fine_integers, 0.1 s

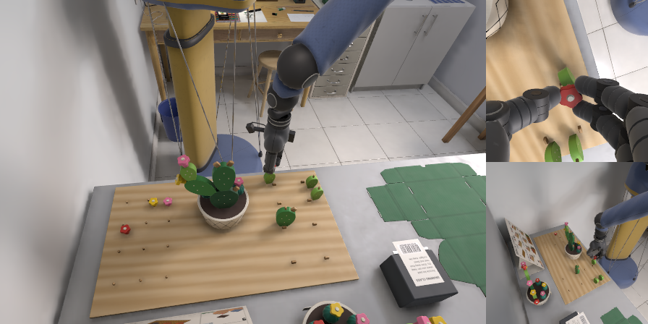R 369 -560 103, 1 4 -100, -1 100 4, 12, tips 0 -18 176, 15 17 177, -15 17 177. Base. Camera 411 -1126 740, -15 65 -75, 96 28 4
36874,-55952,10308,-163,31299,555,1244,0,-1776,17556,1517,1730,17696,-1517,1707,17730,0,0,0

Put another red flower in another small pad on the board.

36899,-55927,10118,-229,31304,565,0,0,3,16807,1517,327,17147,-1517,148,17068,0,-1,1
